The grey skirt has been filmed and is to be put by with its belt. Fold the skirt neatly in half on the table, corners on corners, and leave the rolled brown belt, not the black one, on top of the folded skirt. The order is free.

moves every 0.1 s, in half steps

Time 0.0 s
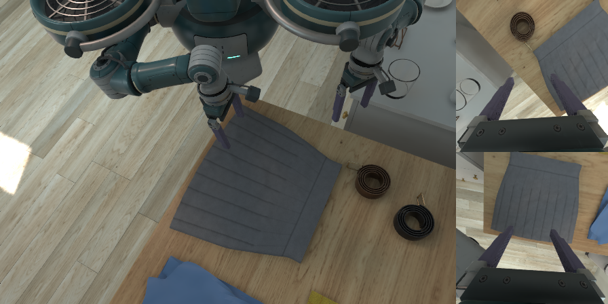C561 R483688365514599500461505408080e423644377 L556700382497599490413493452080e589656431

hold
R500496500 L500496500
R500482500e500482500 L500482500e500482500
R500464500e500464500 L500464500e500464500
R500448500e500450500 L500448500e500450500
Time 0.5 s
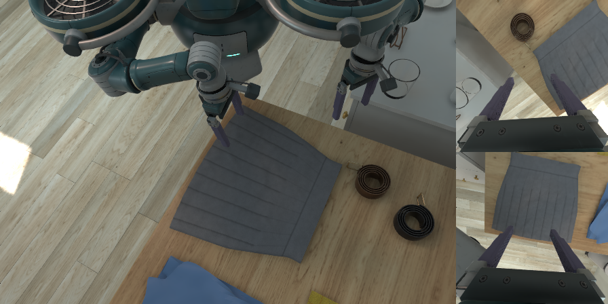C561 R483684365514599500461505408080e423641377 L556697382497599490413493452080e589653431

R500442500e502446501 L500442500e499448497
R500442500e502446501 L500442500e499448497
R500446500e500446500 L501446498e501448498
R500452500e500450500 L500452500e500452500
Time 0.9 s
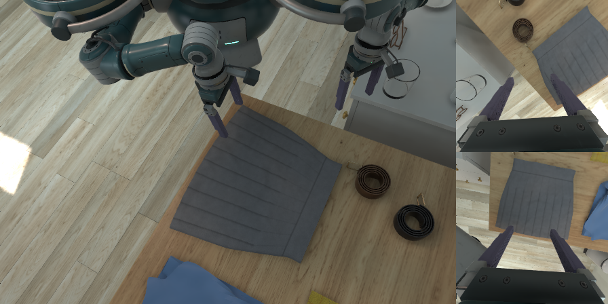C561 R483673365514599500461505408080e423630377 L556686382497599490413492452080e589644430

R500454500e500452500 L500454500e500452500
R500462500e500458500 L500462500e499456502
R500476500e498470499 L500476500e500466504
hold
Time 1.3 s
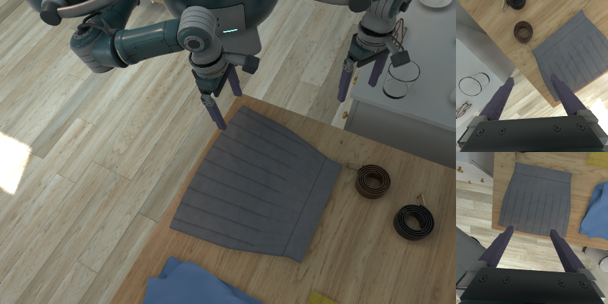C561 R483666365514599500461505408080e423622377 L556678382497599490413493452080e589635431

hold
hold
hold
hold
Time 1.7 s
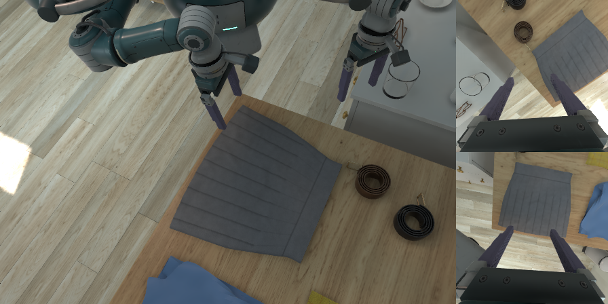C561 R483666365514599500461505408080e423622377 L556678382497599490413493452080e589635431

R490518485498500496497
R478540469495498493491
R464566450494498490500
R459576442494496487486
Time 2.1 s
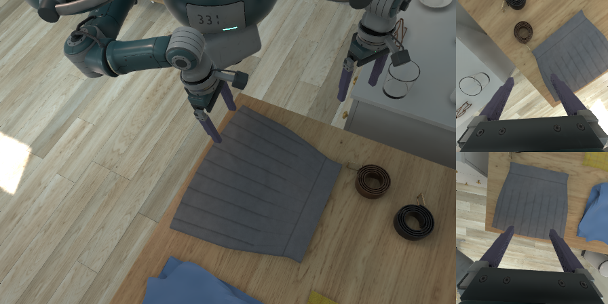C561 R478674359519598497462505408072e417627378 L556678382497599490413493452080e589635431

R456584436492498486500
R454588435490496485493
R454588435490498485500
R453588437490496485494
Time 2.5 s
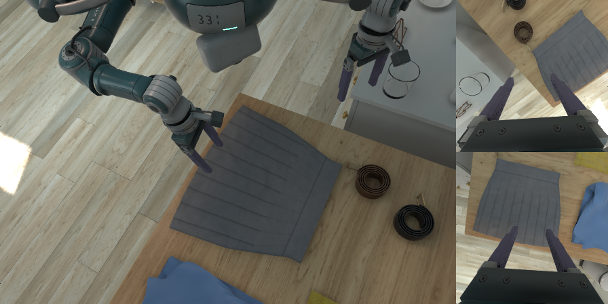C561 R470691346528596493465503407056e408637382 L556678382497599490413493452080e589635431

R451588440490498485500
R449588443489498487497
R450580451489506487500
R452572459489514487500
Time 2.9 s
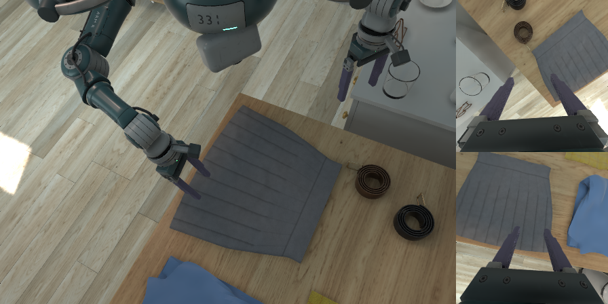C561 R460707336537592486464501407052e404646387 L556678382497599490413493452080e589635431

R456560468489524487500
R459552474490532490500
R462546478490538490500
R464546479490540490500
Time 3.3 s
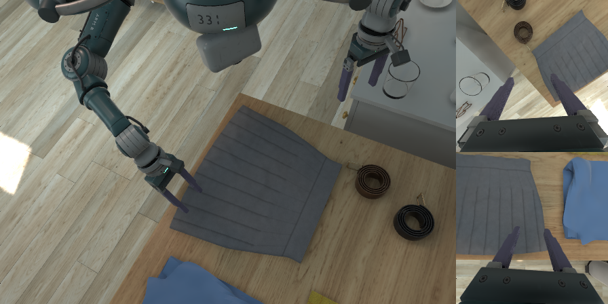C561 R452717331539588472445498416052e399652392 L556678382497599490413493452080e589635431

R460546482490540490500
R458546485490540490500
R457546487490538490500
R457546487490538490500
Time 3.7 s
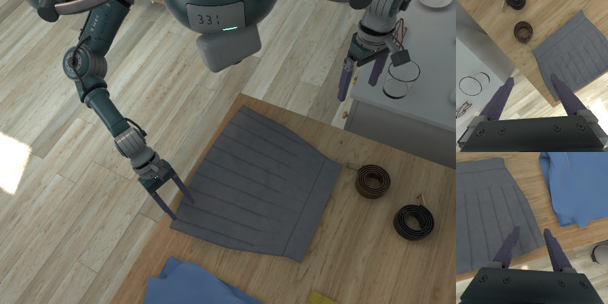C561 R445726328536583457426498433052e396657398 L556678382497599490413493452080e589635431

R455546486492538491500
R454546488492540491500
R460548489492536491500
R468550491492532491500
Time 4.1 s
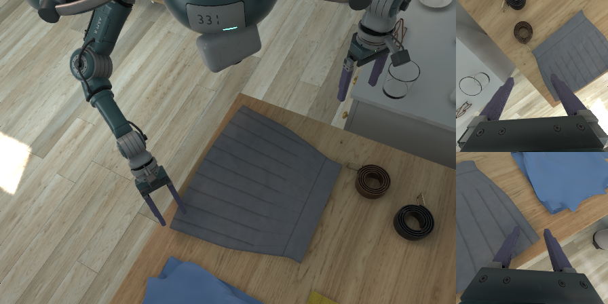C561 R437735326529578445411500453052e396663403 L556678382497599490413493452080e589635431

R478550494494520494500
R486548497
R494532499
hold
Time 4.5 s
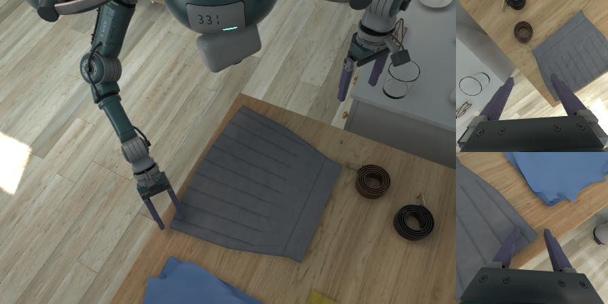C561 R434743326527576441409501459052e400667404 L556678382497599490413493452080e589635431

R498502499
hold
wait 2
R501502498
R501506498
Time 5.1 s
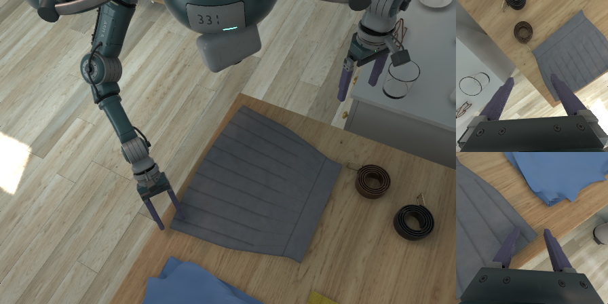C561 R434743325527576441409501459052e401667404 L556678382497599490413493452080e589635431

R499510497
R499512497
R499512497
R500510496
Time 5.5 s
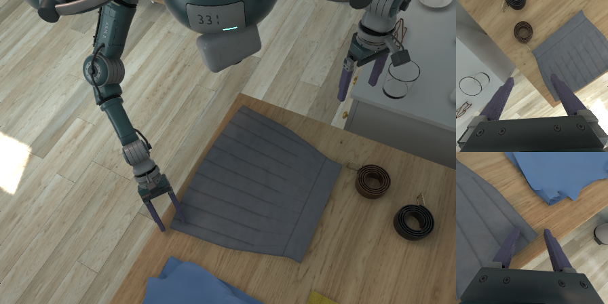C561 R434746325527576441409501459052e403667403 L556678382497599490413493452080e589635431

R499510497
R501510498
R500512500
R500512500
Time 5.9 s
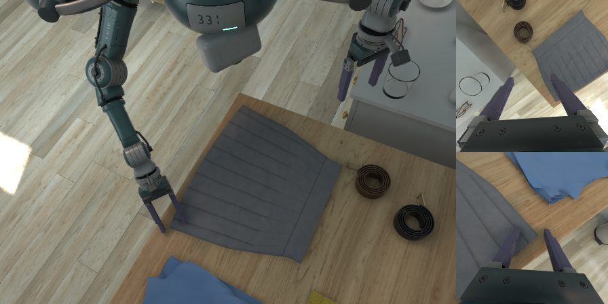C561 R434748325527576441409501459052e404668402 L556678382497599490413493452080e589635431

R500514500
R499514502
R499500502
hold
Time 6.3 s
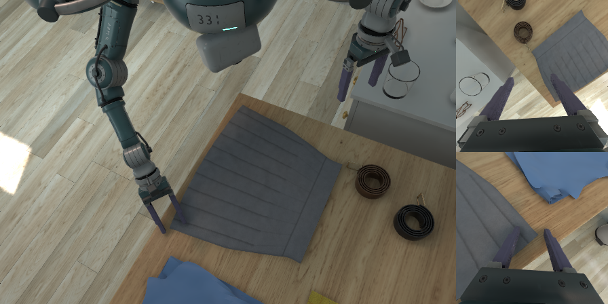C561 R434748324528576441409502459052e405667401 L556678382497599490413493452080e589635431

hold
hold
hold
hold
R500504500500500500490
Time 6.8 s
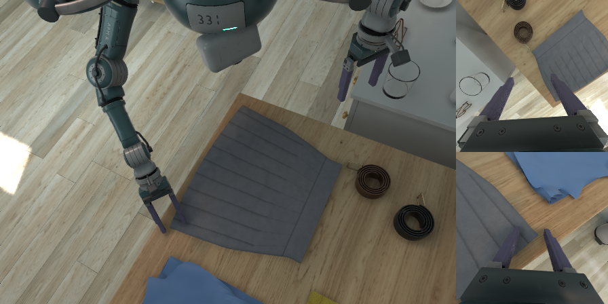C561 R434748324527576441409501459052e405668401 L556678382497599490413493452080e589635431

R500506500500500500479
R502506501
R507506504502500501469
R510506506
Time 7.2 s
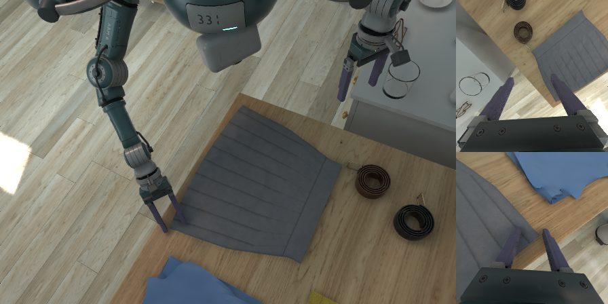C561 R435748325528576442409502459041e405668401 L556678382497599490413493452080e589635431

R511506509501500503464
R509506508
R509506508501500503490
R508506507502500501490
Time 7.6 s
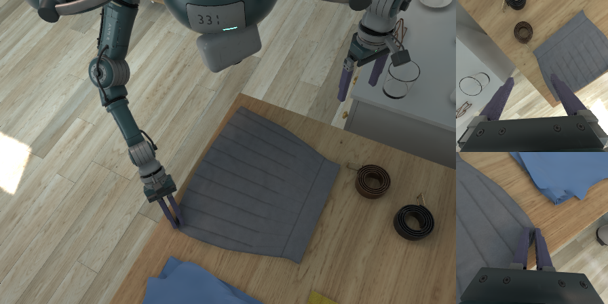C561 R438748326528576441409502459011e405669403 L556678382497599490413493452080e589635431

R507506508502500501494
R508506509502500501495
R509506508502500501495
R508506507502500501491
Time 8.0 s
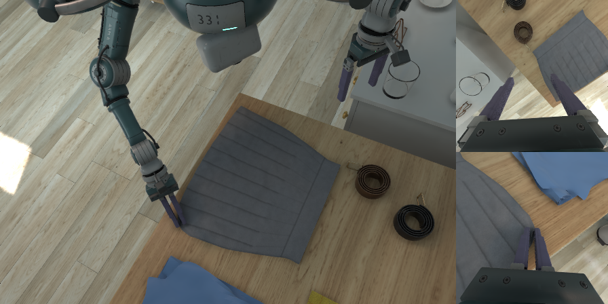C561 R439748326528576442409502459005e406670403 L556678382497599490413493452080e589635431

R500506504501500503495
R500506504
hold
hold
R500506504502500501490
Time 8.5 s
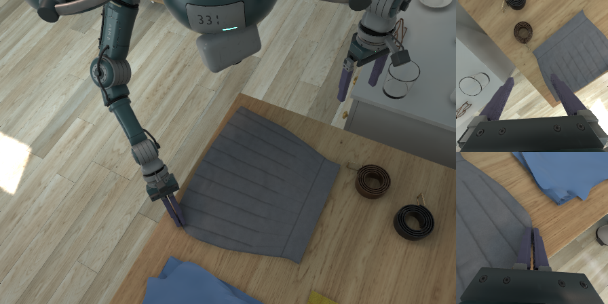C561 R439748326527576441409501459004e406670404 L556678382497599490413492452080e589635431

hold
hold
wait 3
R501504507
R506484517498496499500
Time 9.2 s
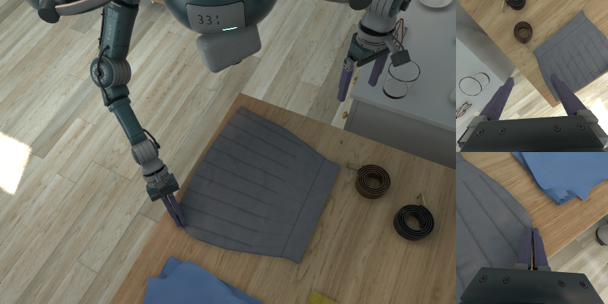C561 R439748326527576441409501459002e406670404 L556678382497599490413492452080e589635431

R514460531497490498500
R524428546491482495500
R532408557490476494500
R537404569488470493500
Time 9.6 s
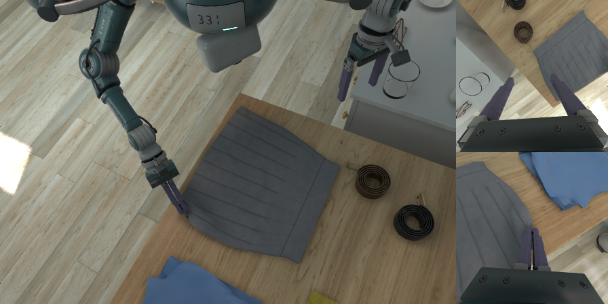C561 R443737334534573441413501450002e396669412 L556678382497599490413493452080e589635431

R541408577491466492500
R545416583492460493500
R546424589495458493500
R548434594495456493500e454444515
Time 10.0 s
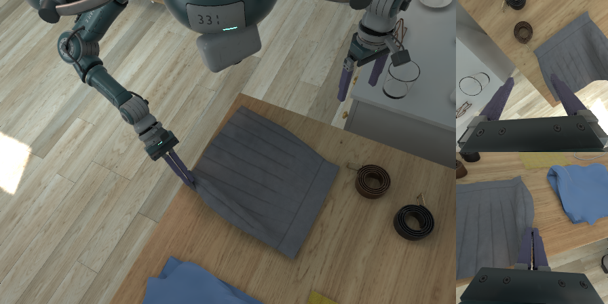C561 R451720349550568447427500431002e384660419 L556678382497599490413492452080e589635431

R548446597495456493500e464448511
R550458598497454494500
R548472597498454496500
R548484594499456497500
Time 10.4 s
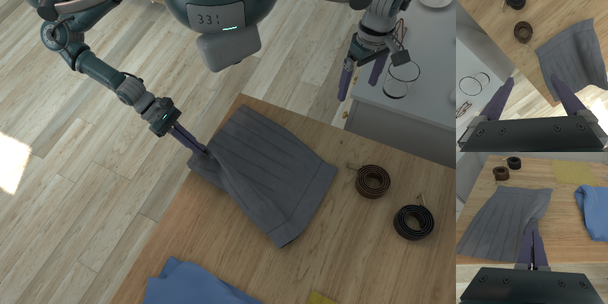C561 R460712367566565462450500414002e379652421 L556678382497599490413492452080e589635431

R547494596500456500500
R547502596502456501500
R547510596502454501500
R548516594502454501500
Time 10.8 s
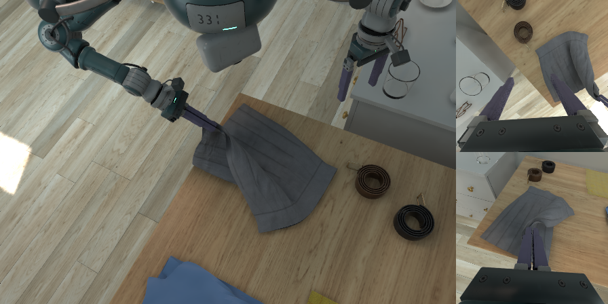C561 R468712385574565482476500403002e379651420 L556678382497599490413493452080e589635431

R547522596501456503500e518520476
R547532598500456504500
R546542597501456507500
R546550597501456507500
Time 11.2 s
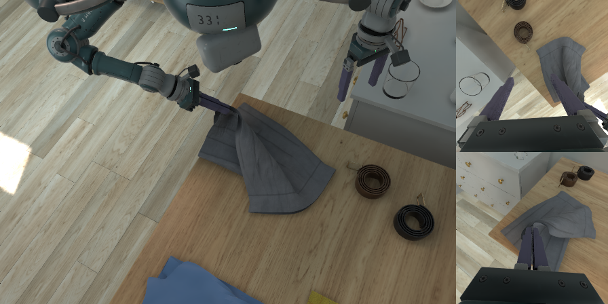C561 R477717403574567503505500400002e383657416 L556678382497599490413493452080e589635431

R543556594500458509500
R537560581500462509500
R528564564500468509500
R520572541497480510500
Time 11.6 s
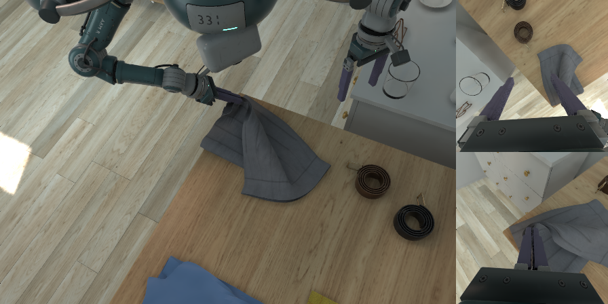C561 R485729419567571521530501405002e393666412 L556678382497599490413493452080e589635431

R511576525497490510500
R505574512497498510500
R501564505497498510514
R501542503
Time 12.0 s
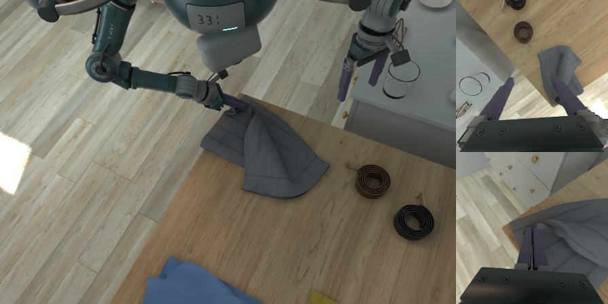C561 R486742422562575523534500406002e400672413 L556678382497599490413493452080e589635431

hold
hold
hold
hold
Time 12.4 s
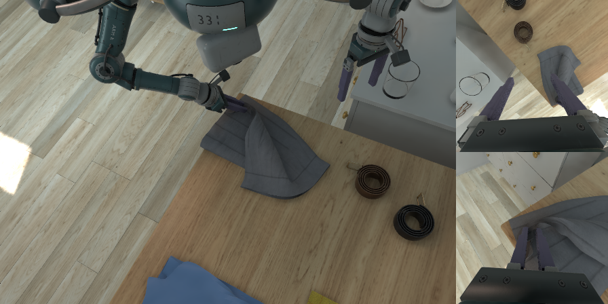C561 R486745423561576523534500406016e401673413 L556678382497599490413493452080e589635431

hold
hold
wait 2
R498502499 L496526486497510498500
R498506499 L492554470491520495500
